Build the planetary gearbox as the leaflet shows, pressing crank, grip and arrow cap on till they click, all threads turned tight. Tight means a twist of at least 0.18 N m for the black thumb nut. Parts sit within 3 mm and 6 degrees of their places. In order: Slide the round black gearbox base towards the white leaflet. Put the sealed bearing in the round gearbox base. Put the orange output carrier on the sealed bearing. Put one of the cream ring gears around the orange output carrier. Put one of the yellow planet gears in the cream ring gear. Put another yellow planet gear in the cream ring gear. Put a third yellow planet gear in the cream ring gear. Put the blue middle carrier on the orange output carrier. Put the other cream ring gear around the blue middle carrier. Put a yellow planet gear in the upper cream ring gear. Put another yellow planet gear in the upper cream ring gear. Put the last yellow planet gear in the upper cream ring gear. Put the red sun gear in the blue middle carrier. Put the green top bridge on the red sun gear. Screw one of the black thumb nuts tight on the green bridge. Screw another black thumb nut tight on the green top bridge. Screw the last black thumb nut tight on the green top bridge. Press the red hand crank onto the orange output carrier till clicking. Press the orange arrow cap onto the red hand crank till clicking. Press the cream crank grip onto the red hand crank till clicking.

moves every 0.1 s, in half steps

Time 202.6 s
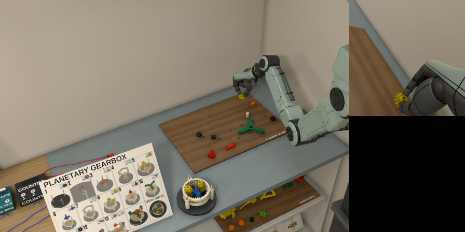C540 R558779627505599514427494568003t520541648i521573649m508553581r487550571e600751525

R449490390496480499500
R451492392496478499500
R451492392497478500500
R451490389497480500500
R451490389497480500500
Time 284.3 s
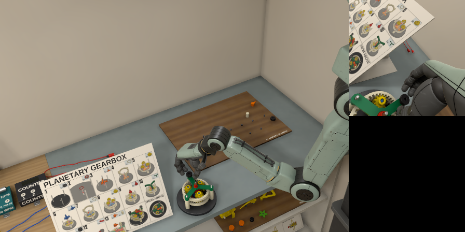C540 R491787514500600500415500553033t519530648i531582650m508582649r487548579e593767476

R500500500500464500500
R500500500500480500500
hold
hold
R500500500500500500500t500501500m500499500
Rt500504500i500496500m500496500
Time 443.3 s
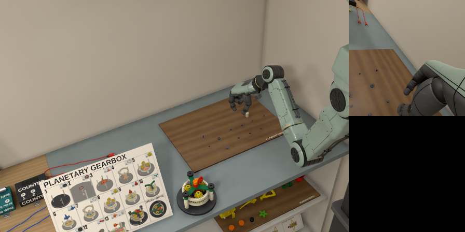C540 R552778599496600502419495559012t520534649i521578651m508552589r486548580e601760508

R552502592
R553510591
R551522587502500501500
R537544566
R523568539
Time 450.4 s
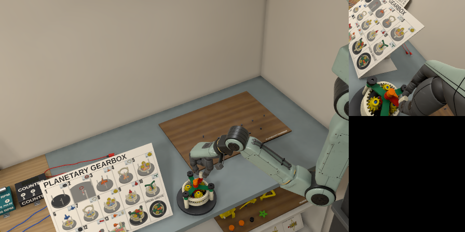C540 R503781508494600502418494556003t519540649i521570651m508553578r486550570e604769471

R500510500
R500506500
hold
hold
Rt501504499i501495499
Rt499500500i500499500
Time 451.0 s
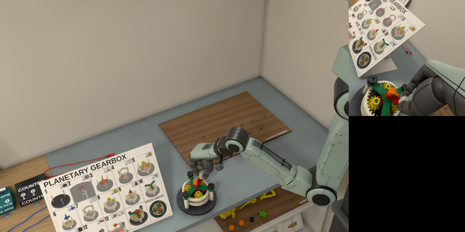C540 R503782508494600502418494556003t519540649i521570651m508553578r486550570e605769471

Rt500499500i500501500
hold
Rt501499500i500501500
Ri500501500
Rt500495499i499505499m500500501r500500501
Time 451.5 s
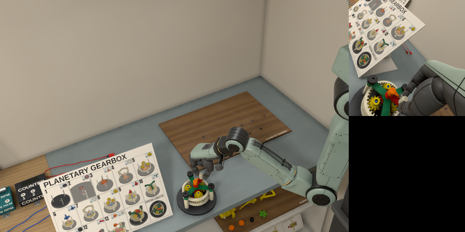C540 R503782508494600502418494556006t519538649i521572651m508553578r486550570e605769471

Ri499506499m500500502r500499505
Rt500497499m500497505r500499506
Rt500501500i500502500m500499508r500499506
Rr500499505
Ri500499500m499502504
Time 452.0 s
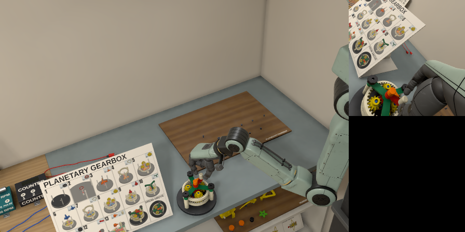C540 R503782508494600502418494556011t519535649i521578650m509552586r487549577e605769471

Rm499500503r500500502
Rm500500503
R500494500m500500502
R500486500
R500480500
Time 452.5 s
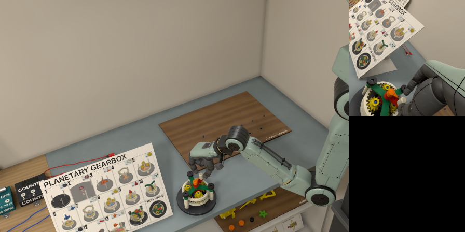C540 R503780508494600502418494556010t519536649i521577650m508552589r486549579e604769471

R502478501
R502482501
hold
hold
Rt500501500i500497500
Rt500505500i500494500
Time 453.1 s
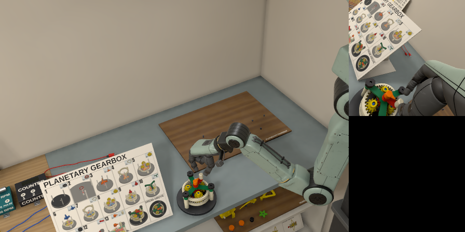C540 R503777508494600502418494556010t519536649i521577651m508552589r486549579e602768472

Ri500494500
Rt500504500i501493500
Rt500504500i501493500
Rt500504500i501493500
Rt500504500i501494499
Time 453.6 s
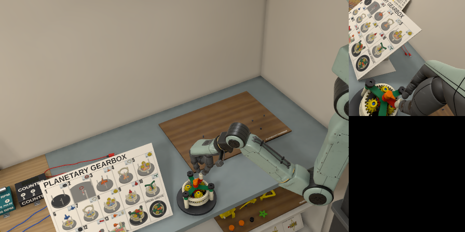C540 R503777508494600502418494556000t519543649i522566651m508552589r486549579e602768472

Rt500504500
Rt500504500
Rt500505500
Rt500501500
Rt501505498i501494498m500500499r500500499
Rt500504499i500495499m500500497r500500497
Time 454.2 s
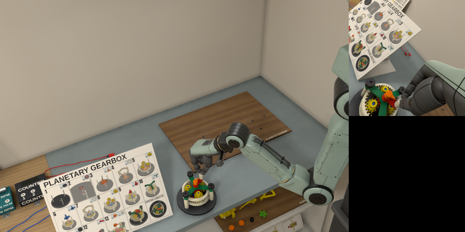C540 R503777508494600502418494556000t520547649i522563650m508552589r486549579e602768472

Rt500504499m500500496r500500496
R500506500m500500496r500500496
R500514500i501495499m500500497r500501497
R501516498t501505499i501496499m500500498
R501516498
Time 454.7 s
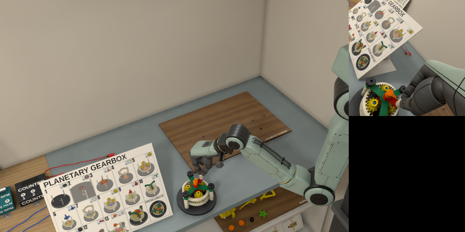C540 R503779508494600502418494556000t519547649i523562650m508552584r486550574e604769471

R500518500t501509497i501492497m500500499
R500522500t501510497i501491497m500501497r500500498
R500528497t502513496i502488496m500500497r500501497
R500532497m500500496r500501497
R500534497t502511496i502489496m500500497r500501497
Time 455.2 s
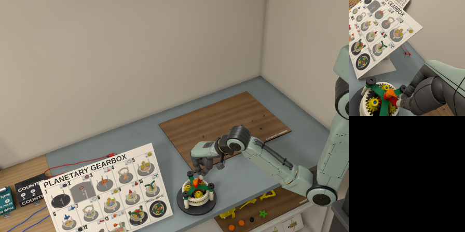C540 R503780508493600502418493556000t518548649i522562650m508553580r486551571e605769471

Rt502507498i501493498r500500499
Rt502505499i501497499m500500502r500499501
Rt501505499m500500505r500499504
R500530497t502507499i501496499m500500505r500499505
R500524497t502505499i500498499m500500504r500499504
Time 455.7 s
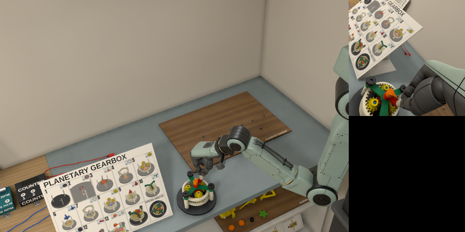C540 R503780508492600502418492556000t518548649i523562650m508553583r486550573e605769471

R498516499
R498508499i501496499m500500502r500500502
R498502499t501502499i500499500m500500502r500500502
R500502497t501498500i499504501m500500503r500500502
Rt501490500i498512501m500500503r500499502
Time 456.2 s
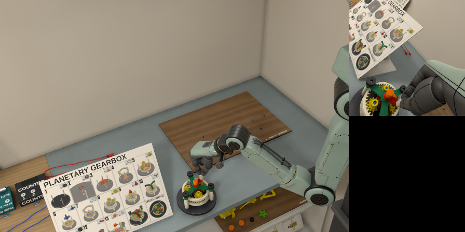C540 R503779508494600502418494556000t518547649i522563650m508553586r486549577e604769471

Rt501486500i498517500m500500503r500499503
R500504500t501488500i498521500r500500502
Ri498518497
Ri499507498
Ri500499500
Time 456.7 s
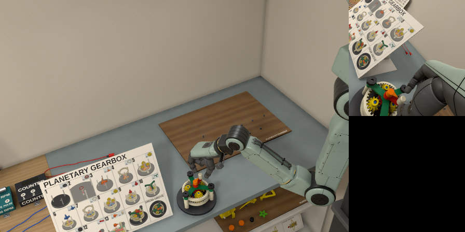C540 R503780508494600502418494556017t520533649i520584649m508553589r487549580e604769471

Ri500496501
hold
hold
hold
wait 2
R500498500
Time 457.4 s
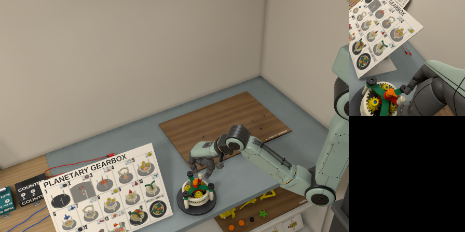C540 R503779508494600502418494556016t520532649i520581650m508553589r487549580e604769471

R500490500
R500484500
R500482500
R500482500
R500488500
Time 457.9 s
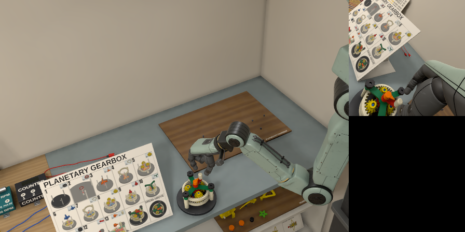C540 R503775508494600502418494556016t520532649i520581650m508553589r487549580e602768472

hold
hold
R500514503
R499526504
R500528503
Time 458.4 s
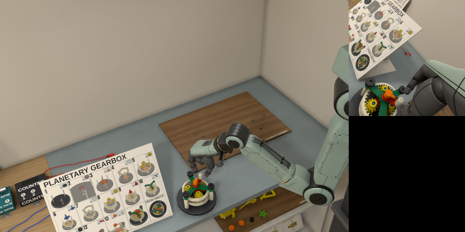C540 R503779508494600502418494556015t520532649i520581650m508553589r487549580e603768472

R502526501
R503520500
R504510498
R505504497
R505502497
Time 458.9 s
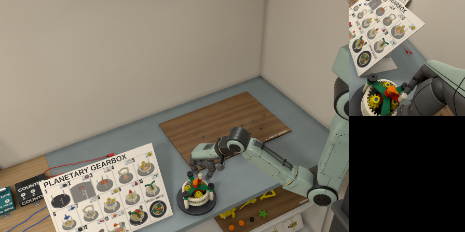C540 R504782508494600502418494556015t520532649i520581650m508553589r487549580e606769470

R507500495
R507500495
hold
hold
hold
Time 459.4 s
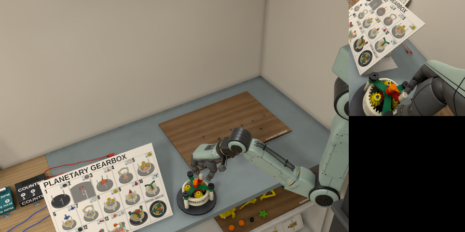C540 R505782507494600502418494556016t520532649i520581650m508553589r487549580e607769470

R496478502t500497500i500502500
R496456502t500494500i499506500
R511444496t500491500i499509500
R530438485t500489500i499511500
R539440480t500489500i500511500
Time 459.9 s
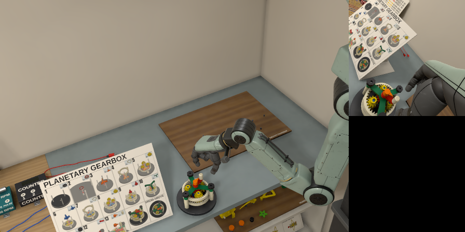C540 R508769505494600502418494556032t519521649i519592650m508553589r487549580e603768471

R539452480t500489500i500511500
R526474487t500489500i500510500
R509492495t500491500i500508500
hold
hold
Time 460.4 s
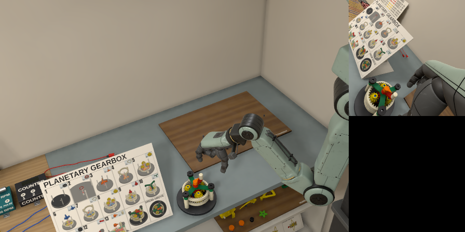C540 R513764503494600502418494556052t519507649i519605650m508553589r487549580e603768471

hold
R500500500
hold
hold
hold
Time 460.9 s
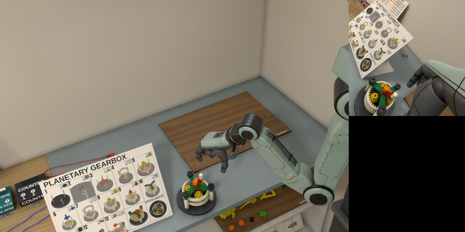C540 R513764503494600502418494556053t519507649i519605650m508553589r487549580e603768471

hold
